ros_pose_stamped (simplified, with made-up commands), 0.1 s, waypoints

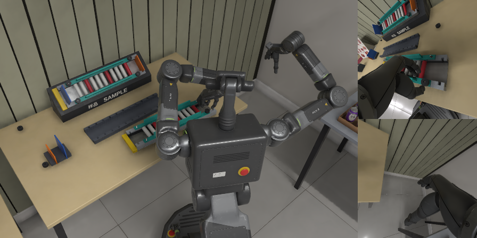R 473 -369 266, 0 0 -100, 100 0 0, 96, tips 15 -12 123, 21 106 124, 4 106 125, -13 107 122, -28 104 102. L 408 -43 89, 0 1 -100, -49 -87 -1, 35, tips 15 -22 124, 24 -72 125, 6 -72 125, -9 -40 66, -22 -39 59. Base. Camera -791 372 1260, 69 -15 -71, -19 -98 3
right_pose: {position: {x: 0.4734, y: -0.3689, z: 0.2659}, orientation: {x: -0.707, y: -0.707, z: 0.001, w: 0.002}}
right_gripper: {position: 0.0960}
right_thumb: {thumb_x: 0.0150, thumb_y: -0.0120, thumb_z: 0.1231}
right_index: {index_x: 0.0211, index_y: 0.1056, index_z: 0.1242}
right_middle: {middle_x: 0.0040, middle_y: 0.1063, middle_z: 0.1253}
right_ring: {ring_x: -0.0125, ring_y: 0.1067, ring_z: 0.1216}
right_little: {little_x: -0.0281, little_y: 0.1044, little_z: 0.1022}
left_pose: {position: {x: 0.4081, y: -0.0428, z: 0.0895}, orientation: {x: -0.968, y: 0.252, z: 0.001, w: 0.006}}
left_gripper: {position: 0.0350}
left_thumb: {thumb_x: 0.0147, thumb_y: -0.0219, thumb_z: 0.1241}
left_index: {index_x: 0.0236, index_y: -0.0719, index_z: 0.1252}
left_middle: {middle_x: 0.0060, middle_y: -0.0718, middle_z: 0.1253}
left_ring: {ring_x: -0.0094, ring_y: -0.0404, ring_z: 0.0658}
left_little: {little_x: -0.0215, little_y: -0.0387, little_z: 0.0592}
base: {forward: 0.0000, left: 0.0000, turn_left: 0.000}

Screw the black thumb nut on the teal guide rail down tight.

right_pose: {position: {x: 0.4737, y: -0.3679, z: 0.2670}, orientation: {x: -0.707, y: -0.707, z: 0.000, w: 0.001}}
right_thumb: {thumb_x: 0.0149, thumb_y: -0.0120, thumb_z: 0.1231}
left_pose: {position: {x: 0.4079, y: -0.0441, z: 0.0860}, orientation: {x: -0.968, y: 0.251, z: 0.001, w: 0.006}}
left_gripper: {position: 0.0348}
left_thumb: {thumb_x: 0.0148, thumb_y: -0.0213, thumb_z: 0.1241}
left_index: {index_x: 0.0236, index_y: -0.0714, index_z: 0.1251}
left_middle: {middle_x: 0.0060, middle_y: -0.0719, middle_z: 0.1253}
left_ring: {ring_x: -0.0095, ring_y: -0.0395, ring_z: 0.0651}
left_little: {little_x: -0.0214, little_y: -0.0387, little_z: 0.0593}
base: {forward: 0.0001, left: 0.0001, turn_left: 0.000}
